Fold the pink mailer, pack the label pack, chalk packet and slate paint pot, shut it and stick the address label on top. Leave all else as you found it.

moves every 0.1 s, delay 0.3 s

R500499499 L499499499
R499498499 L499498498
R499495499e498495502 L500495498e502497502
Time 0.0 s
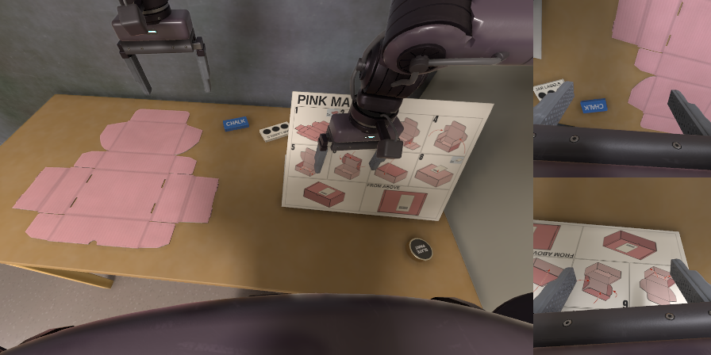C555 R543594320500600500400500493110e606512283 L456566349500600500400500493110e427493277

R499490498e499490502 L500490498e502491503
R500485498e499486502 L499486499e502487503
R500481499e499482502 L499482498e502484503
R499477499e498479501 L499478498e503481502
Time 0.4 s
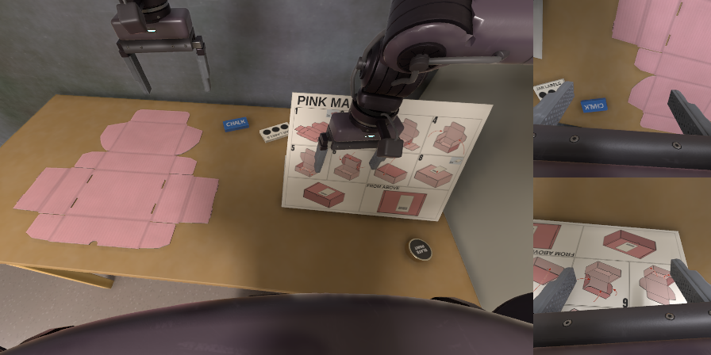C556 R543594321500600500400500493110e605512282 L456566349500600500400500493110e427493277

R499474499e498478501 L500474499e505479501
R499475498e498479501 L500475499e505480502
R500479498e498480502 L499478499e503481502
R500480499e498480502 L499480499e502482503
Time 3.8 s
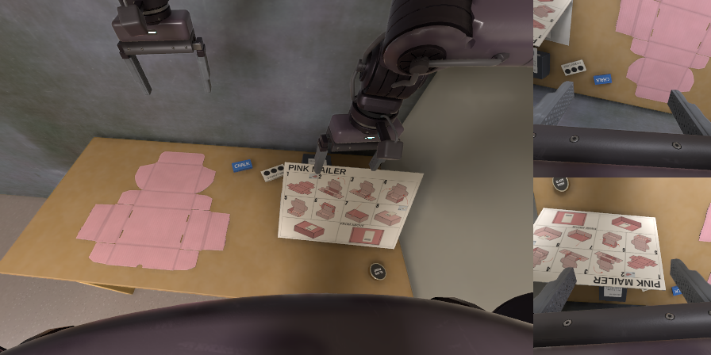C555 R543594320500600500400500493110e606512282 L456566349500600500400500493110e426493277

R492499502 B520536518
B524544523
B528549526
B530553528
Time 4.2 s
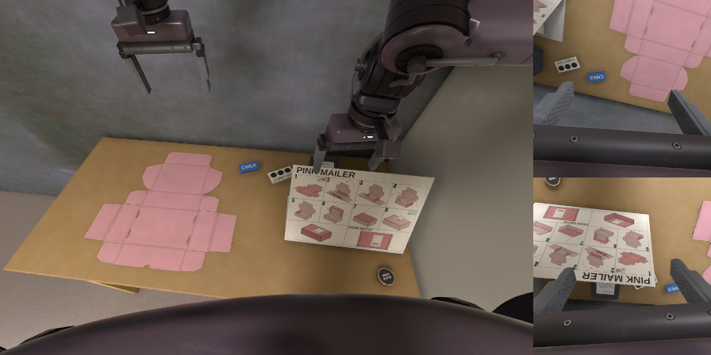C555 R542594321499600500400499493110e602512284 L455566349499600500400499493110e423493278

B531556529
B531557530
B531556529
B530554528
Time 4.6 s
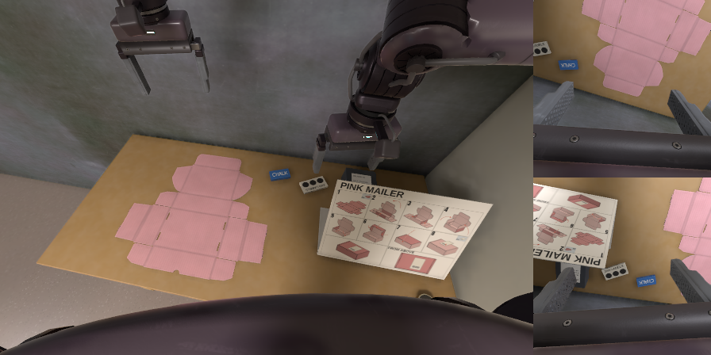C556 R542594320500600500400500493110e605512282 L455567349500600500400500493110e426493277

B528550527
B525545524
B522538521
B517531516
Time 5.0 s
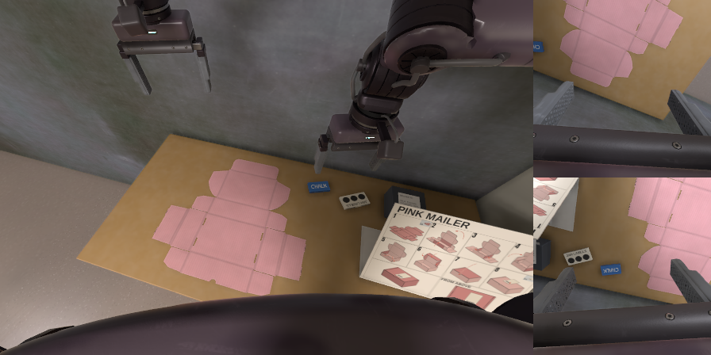C556 R543594320500600500400500493110e606512282 L456566349500600500400500493110e427493276

B512522512
B507513507
hold
hold
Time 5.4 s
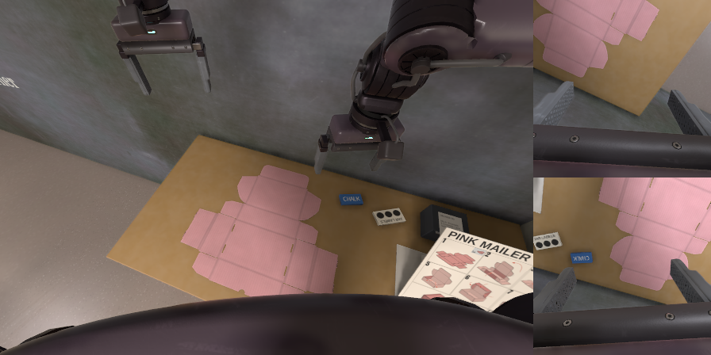C556 R544594320500600500400500493110e608512281 L456567348500600500400500493110e428493276

hold
hold
hold
hold
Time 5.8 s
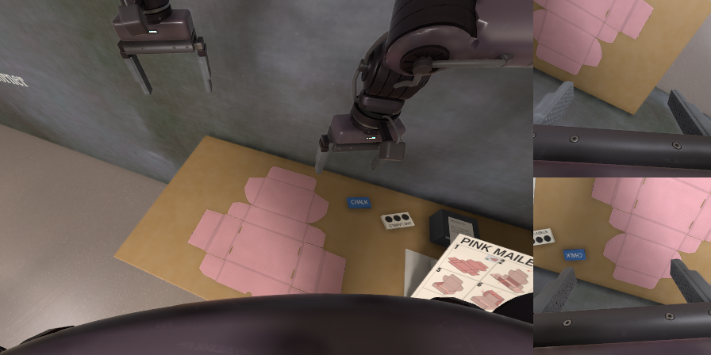C556 R544594320500600500400500493110e607512282 L457566348500600500400500493110e427493276

hold
hold
hold
hold
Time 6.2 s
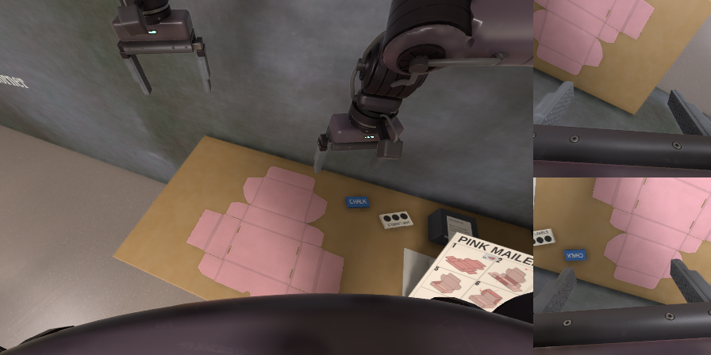C555 R543594320500600500400500493110e605512283 L456566349500600500400500493110e426493277

hold
L499501499500501500500
L499503500500503500500
L500504502500505500500
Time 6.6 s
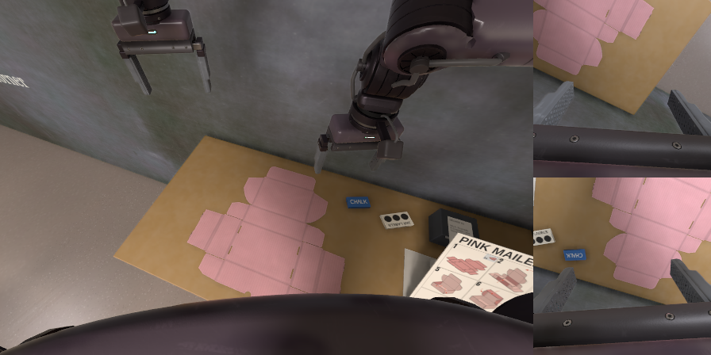C555 R543594320500600500400500493110e606512282 L456566349500600500400500493110e426493277

L501506502500508500500
L502508503501511500500e500508509
L502510504501513499500e499510511
L502512505500515499500e501511512
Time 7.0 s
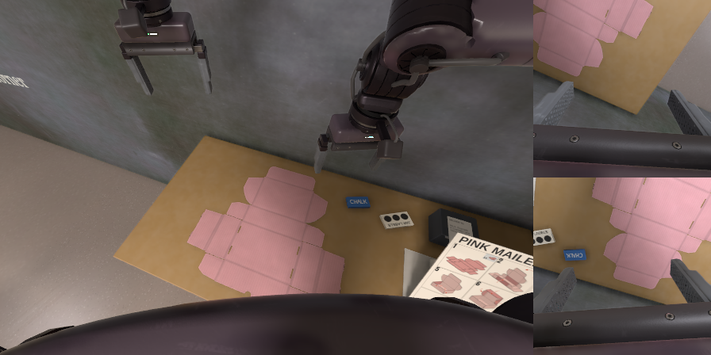C555 R543594320500600500400500493110e606512282 L456567349500600500400500496110e427493278

L503513506501517500500e502512513
L504516507501520500500e502513513
L504518508501522499500e501514514
L505520508501524499500e501516515
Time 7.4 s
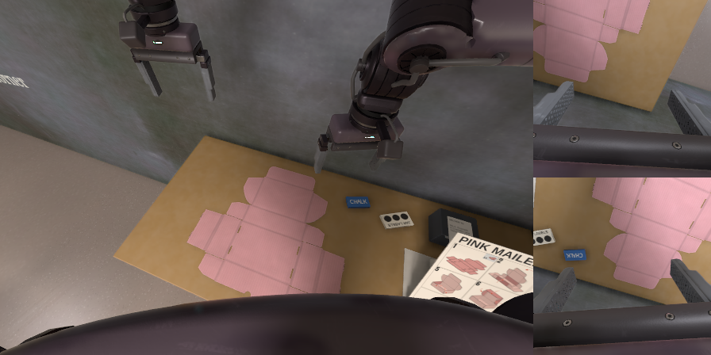C555 R543594320500600500400500493110e606512282 L457572352501600500401501517110e426496281

L505522508501525499500e501518515
L505524508502527500500e501519515
L505525509502528500500e501521515
L505526509502529499500e501522515
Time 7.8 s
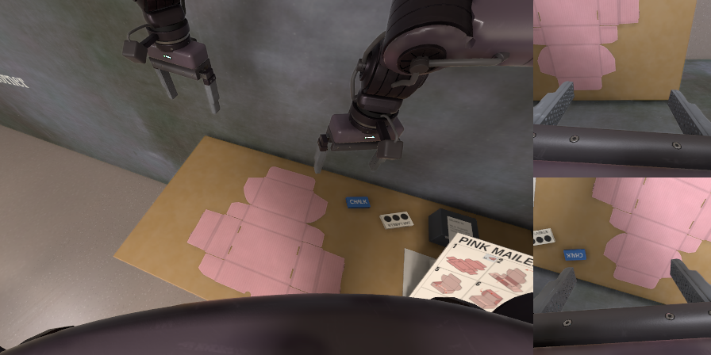C555 R543594320500600500400500493110e606512282 L460580356502600501413501549110e426502286

L505528508502531499500e501523514
L505530507502531499500e501525514
L505531506503531500500e501526513
L505532506503532500500e501527512
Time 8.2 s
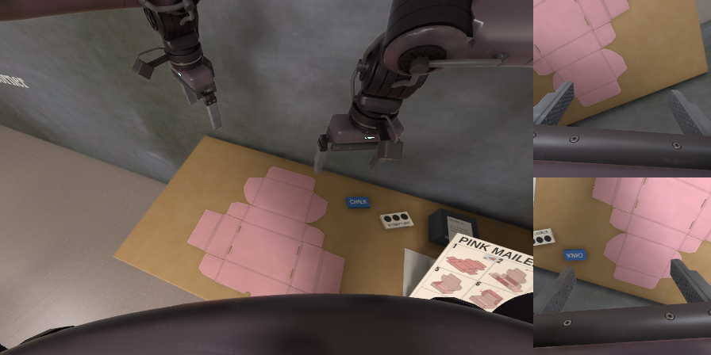C556 R543594320500600500400500493110e606512282 L462592361503600502441500581110e425511292

L504533505503533500500e501529512
L503534504503533500500e501529511
L502535503503532500500e501529509
L502535502503532500500e502530508
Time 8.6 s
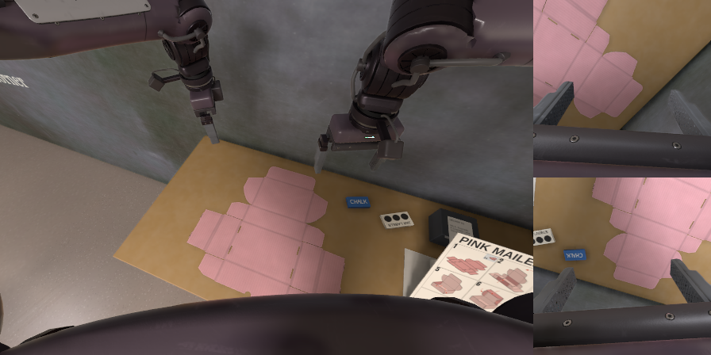C556 R543594320500600500400500493110e606512282 L465606364505600504486497599110e424521297

L501536500503532500500e502531507
L500536499503531501500e501529505
L500536497503531501500e501529504
L499535495503530501500e502531502
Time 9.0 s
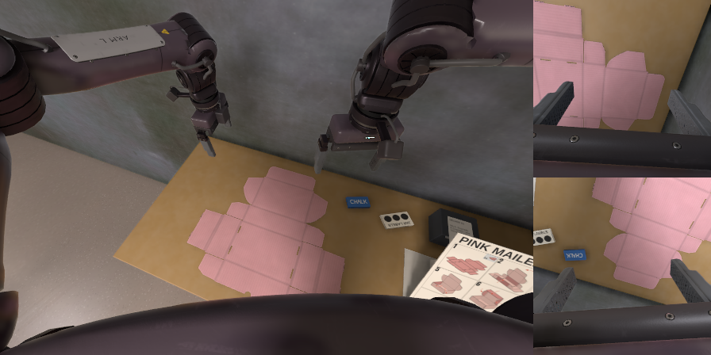C556 R543594320500600500400500493110e606512282 L466622367507600505536493593110e424534301

L497535494503529502500e501530503
L496534493502528502500e503527500
L496533492502526502500e504525501
L496534491501525502500e505527499
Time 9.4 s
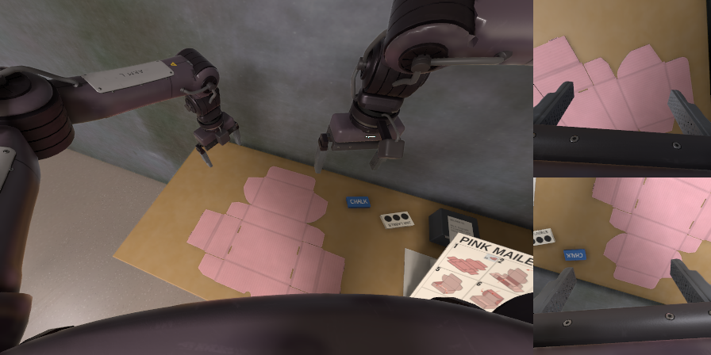C556 R543593320500600500400500493110e606512282 L466637366508600505574491566110e423546302

L495531490501524502500e503526498
L494530489501523502500e502525496
L493528488501522502500e502522497
L493526487500520502500e503518497
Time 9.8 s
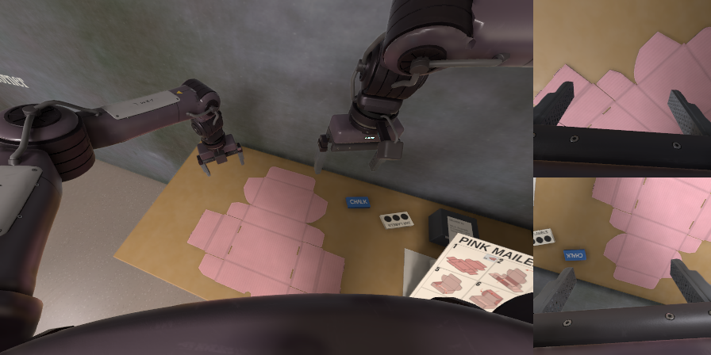C556 R543594320500600500400500493110e606512282 L465654364507600504595492531110e423558302

L493524488500518502500e504519497
L493522489500516502500e504518496
L494520488500515502500e503516496
L494517489499513502500e504513496
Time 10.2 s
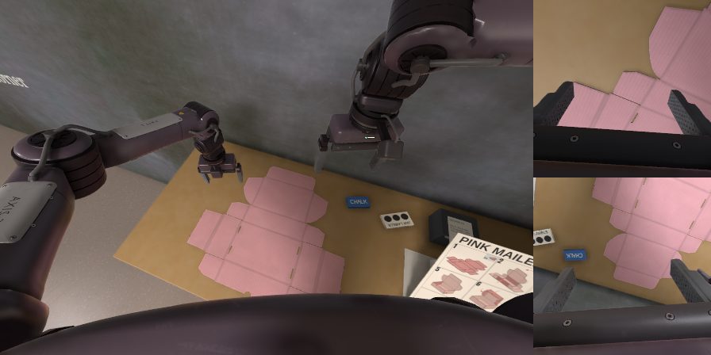C556 R543594320500600500400500493110e606512282 L462667359504600503600496497110e422567300

L495514490499511502500e505511497
L496512491500510501500e504510499
L497509493500508501500e503508498
L496507493499506501500
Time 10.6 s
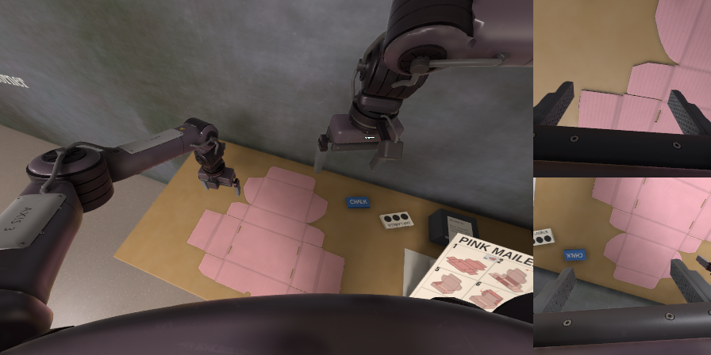C556 R543594320500600500400500493110e606512282 L460676355502600501597499474110e422574297

L498504495
L499502497500501500500
hold
hold
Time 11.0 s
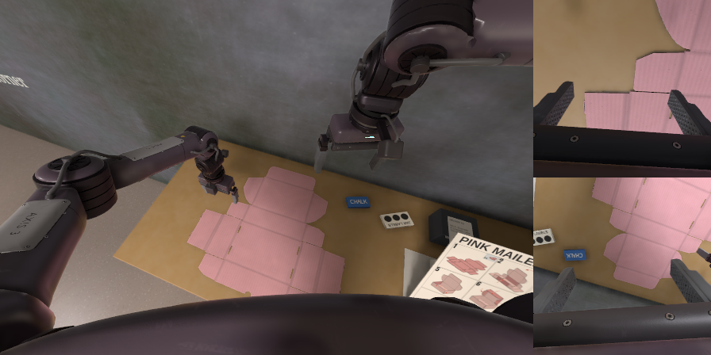C556 R543594320500600500400500493110e606512282 L458681352500600500592500462110e422577296

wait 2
L499498498
hold
L499498498
hold
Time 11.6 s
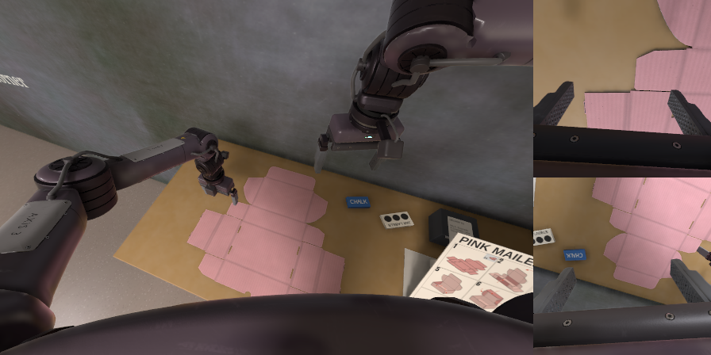C556 R543594320500600500400500493110e606512282 L458682351500600500592500461110e422578296

hold
R501508498500492500495e497497501
R502516497500485500489e497496501
R503519497500482500500e498500502
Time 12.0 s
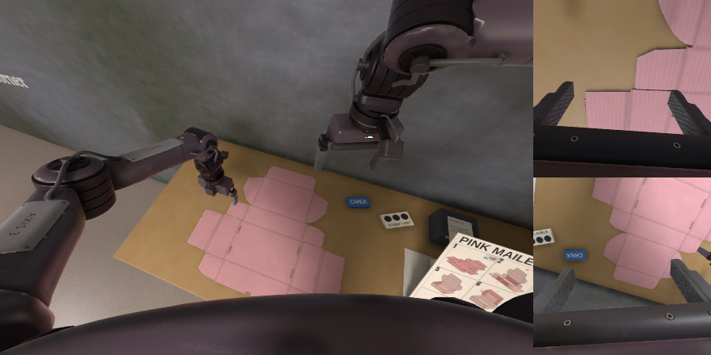C556 R543594320500600500400500493110e606512282 L458681351500600500592500461110e422577296

R503519497500482500484e499504504
R503519498500482500500e500505505
R503518498501482500494
R503519497501482500500
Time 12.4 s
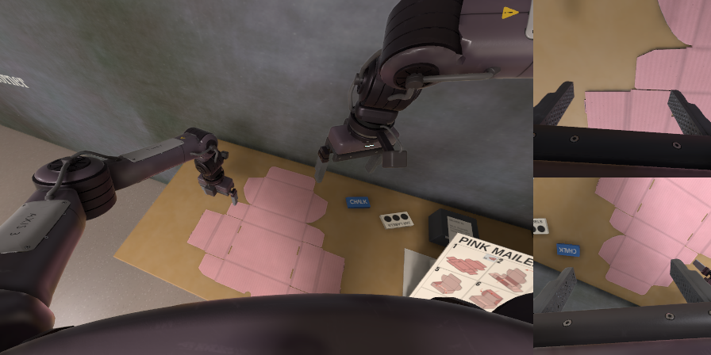C555 R544600320500600499403500475103e606512282 L458682351500600500592500461110e422578296

R503519497500483500494
R503519497500483500500
R503518497500482500495
R503519497500482500500e503515508
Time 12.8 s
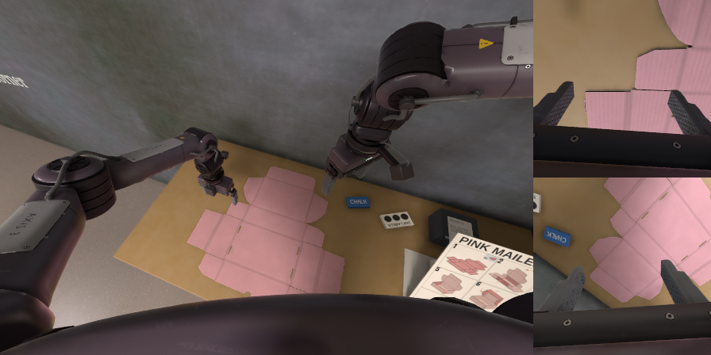C556 R546609319500600500414500449088e606514283 L458681351500600500592500461110e422577296

R503519498500483500494e504521509 L499499498
R503519497500483500500e503514506
R503518497501482500495e500509505
R503518497501482500500e501512505
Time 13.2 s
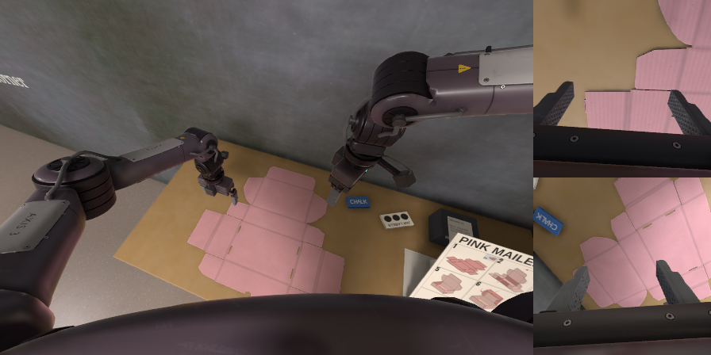C556 R547618319500600500431500427077e607519286 L458682351500600500592500461110e422578296

R503519497500482500494e502517506
R503519498500482500500e502519506
R503518498500482500495e502518505
R503518497500483500500e501514504
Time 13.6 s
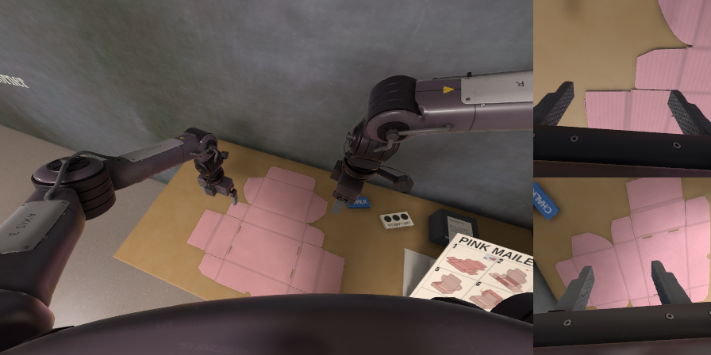C556 R549626318500600500454500411066e608525288 L458682351500600500592500461110e422578296

R503518497500483500494e501515504
R502519498501482500500e501516504
R502519498501482500495e500517504
R503519497500482500500e502518502
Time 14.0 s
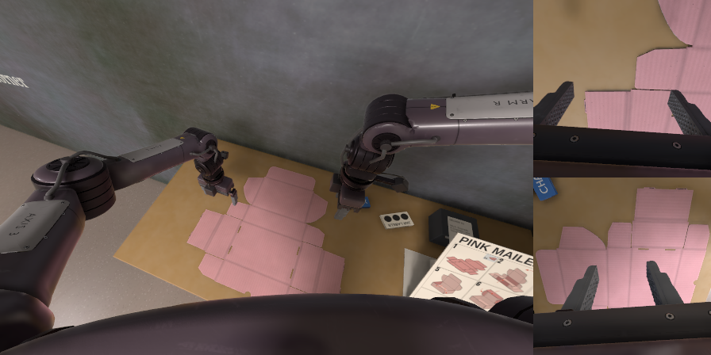C556 R550635317500600499480499402055e610532289 L458681351500600500592500461110e421577296

R503519497500482500494e501517502
R503518497500483500500e500513502
R503518498500483500495
R503519497501482500500
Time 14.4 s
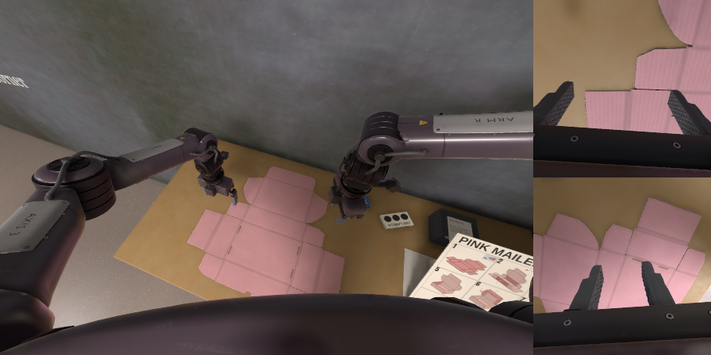C556 R552644317500600500508500400044e611540290 L458682351500600500592500461110e422578296

R503519497501482500494e500514501
R503518498500482500500e500514501
R503518498500482500495
R502518498500482500500e497511503
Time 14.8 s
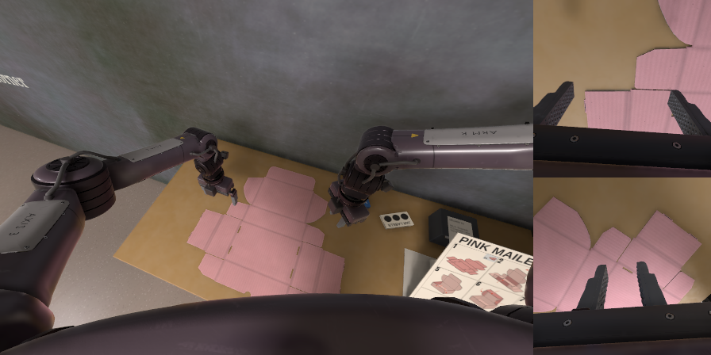C556 R553653316500600500534500406033e611545290 L458681351500600500592500461110e422577296

R503519497500482500494e499513501
R503519497501483500500e499511501
R503519497501483500495e497508503
R502518497500482500500e498511502
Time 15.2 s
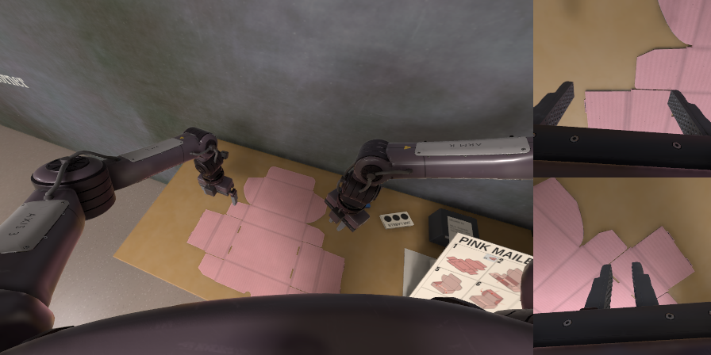C556 R555661316500600499559499419022e611550291 L458681351500600500592500461110e421577296

R502518498500482500497e499514500
R503519498500482500500
R503519498500482500494
R503518497500482500500e496511502
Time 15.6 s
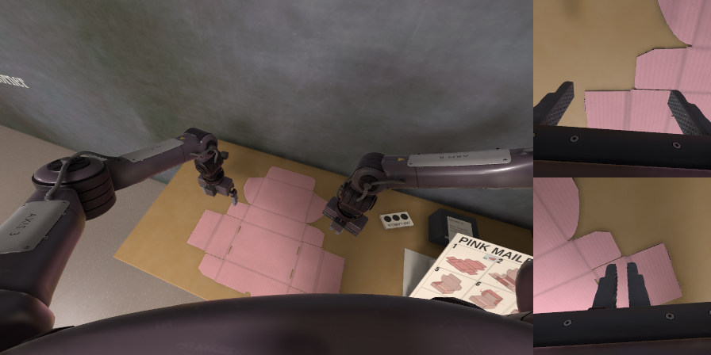C556 R556669315500600500576500435011e610555291 L458682351500600500592500461110e422578296

R502517498500484500500e499513499
R502510498501490500500
hold
hold
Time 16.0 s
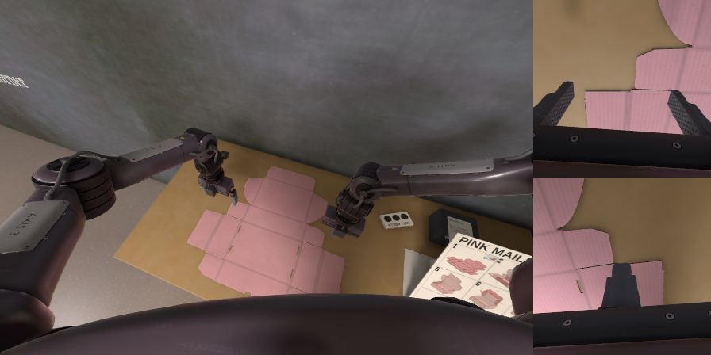C556 R558679314500600499593500462000e609560291 L458682351500600500592500461110e422578296

R499499499
hold
hold
R499499499
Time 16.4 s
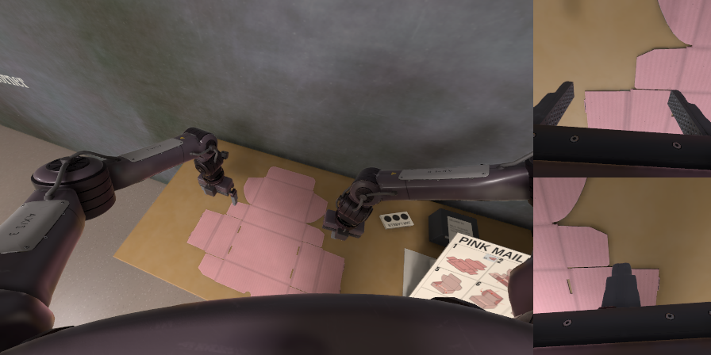C556 R558682314500600500596500471000e609562291 L458681351500600500592500461110e421578296

R498499498
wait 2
R500499499
hold
R500505499 L499501499500500500484
R500516499 L499504499
R499524498 L500507498500500500469
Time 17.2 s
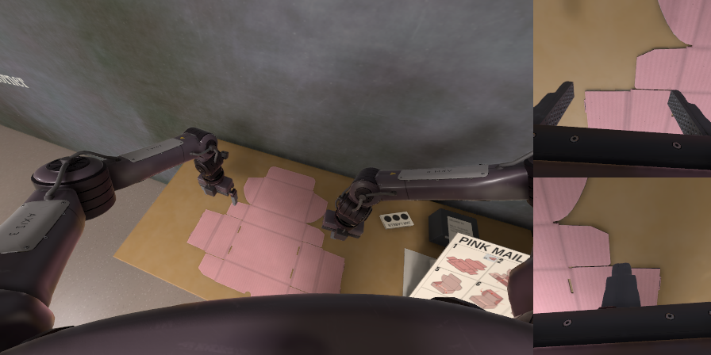C556 R558682314500600500596500471000e609562291 L458681351500600500592500461110e422578296

R499526499 L499507498
R499522499 L499507498500500500460
R499515499 L499507498500500500464
R499510499 L500506498501501500462
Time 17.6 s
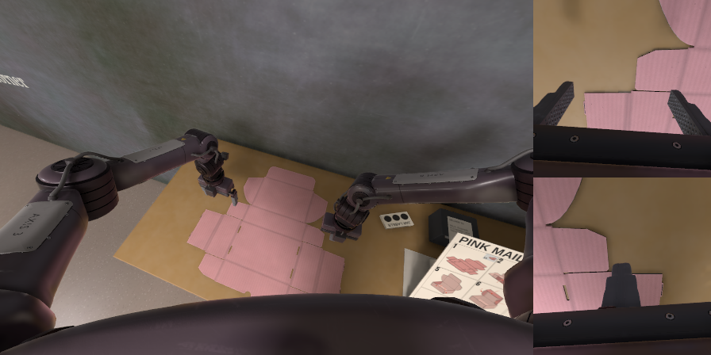C556 R558688314500600500596500471000e607566292 L458683351500600500592500461110e423578296

R499509499 L499506498
R499509499 L499507498500500500476
R499509500 L499507498
R498506499 L500507499500500500483
